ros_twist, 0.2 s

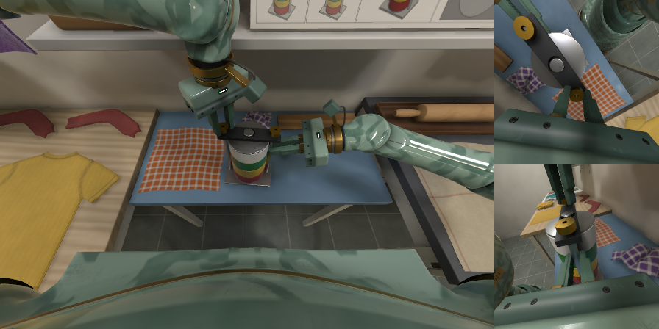R 408 -74 148, 8 94 -34, 100 -8 0, 13. L 418 52 218, -1 0 -100, -61 79 0, 24. Base. Camera 161 0 504, 48 0 -88, -1 -100 0

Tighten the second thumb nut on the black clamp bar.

right_twist: {linear: {x: 0.000, y: 0.000, z: 0.000}, angular: {x: 0.00, y: 0.00, z: 0.00}}
right_gripper: {position: 0.009}
left_twist: {linear: {x: 0.000, y: 0.000, z: 0.000}, angular: {x: 0.00, y: 0.00, z: -0.91}}
left_gripper: {position: 0.000}
cmd_vel: {linear: {x: 0.000, y: 0.000}, angular: {z: 0.00}}
